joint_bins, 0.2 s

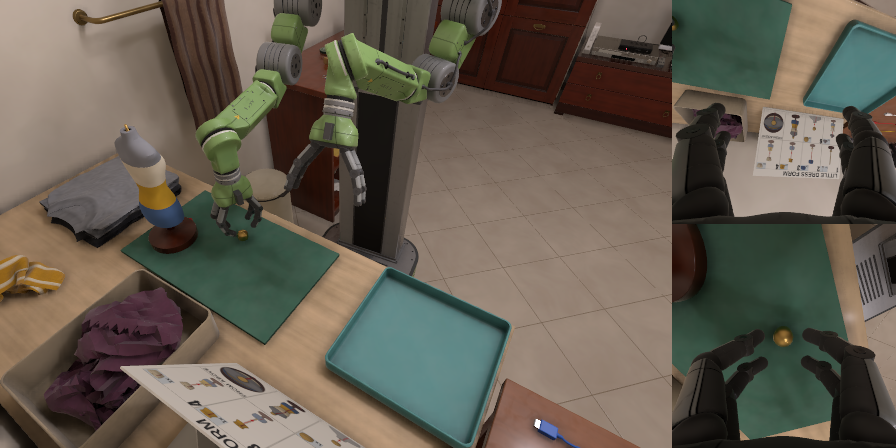R joints -4 -10 49 48 147 105 1, 488 -167 64, 0 0 -100, -87 50 0, 41, tips 18 -29 146, 18 29 146, -18 28 146, -18 -28 146. L joints -24 -31 56 94 129 111 80, 486 87 259, 51 5 -86, -10 99 0, 126, tips 18 74 147, 18 -74 147, -18 -74 147, -18 74 147. Torso joints 837. Base. Camera 1015 364 739, -65 -31 -69, -43 90 -1

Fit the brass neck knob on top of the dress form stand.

128 130 124 127 130 124 130 73 128 132 128 128 125 128 128 124 128 128 131 128 128 128 128 128 128 128 128 255 128 128 128 128 128 128 128 128 128 128 128 128 128 128 128 128
